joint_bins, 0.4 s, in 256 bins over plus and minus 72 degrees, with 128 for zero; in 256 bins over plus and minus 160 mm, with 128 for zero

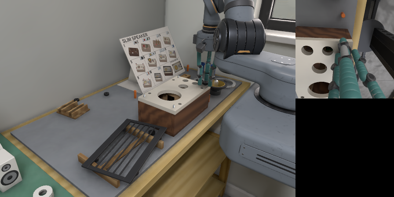R joints 14 38 23 130 -9 32 -16, 383 -261 136, -1 0 -100, -69 -73 1, 31. Torso joints 856. Base. Camera 20 584 524, 55 -70 -47, -79 -62 0

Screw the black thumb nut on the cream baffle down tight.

141 109 126 133 128 125 47 62 128 128 128 128
